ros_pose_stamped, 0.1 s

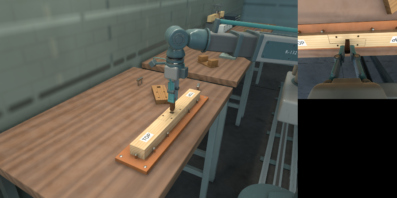R 509 362 122, 0 0 -100, 0 -100 0, 14. Camera 182 1088 522, 46 -76 -46, -86 -51 0
pose: {position: {x: 0.5087, y: 0.3619, z: 0.1216}, orientation: {x: -1.000, y: 0.001, z: -0.001, w: 0.001}}
gripper: {position: 0.0140}

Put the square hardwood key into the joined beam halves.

pose: {position: {x: 0.5096, y: 0.3624, z: 0.1117}, orientation: {x: -1.000, y: 0.003, z: 0.000, w: 0.002}}
gripper: {position: 0.0000}
